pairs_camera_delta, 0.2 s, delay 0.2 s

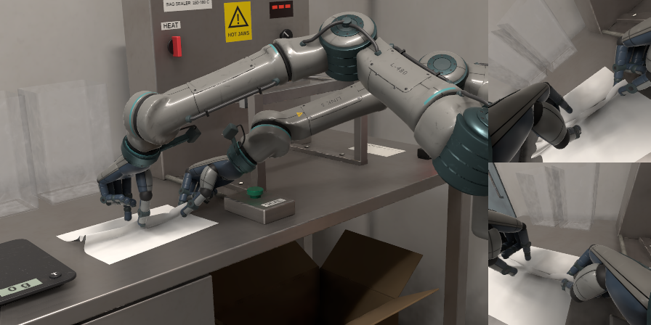R -114 92 1267, -43 87 -24, -69 -15 70, 0, tips 18 44 121, 17 58 121, 7 33 76, -8 29 64, -17 31 57. L -197 97 1189, 6 97 24, 70 14 -71, 11, tips 15 -27 122, 15 -69 123, 6 -36 86, -9 -31 78, -18 -32 70. Camera 427, -4 -96 -26

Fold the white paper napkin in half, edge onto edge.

R: position x=-1 y=+3 z=+1 rotation rx=+0.1 ry=+0.1 rz=-0.1 thumb thumb_x=-1 thumb_y=+7 thumb_z=-2 index index_x=+1 index_y=-8 index_z=-2 middle middle_x=+0 middle_y=-1 middle_z=-5 ring ring_x=+0 ring_y=+0 ring_z=-2 little little_x=+0 little_y=+0 little_z=+1 | L: position x=-33 y=-8 z=-30 rotation rx=+0.0 ry=+0.0 rz=-0.1 grip=+14 thumb thumb_x=+0 thumb_y=+9 thumb_z=+0 index index_x=+0 index_y=-8 index_z=+0 middle middle_x=+0 middle_y=+0 middle_z=+0 ring ring_x=+0 ring_y=+0 ring_z=+0 little little_x=+1 little_y=+0 little_z=+1
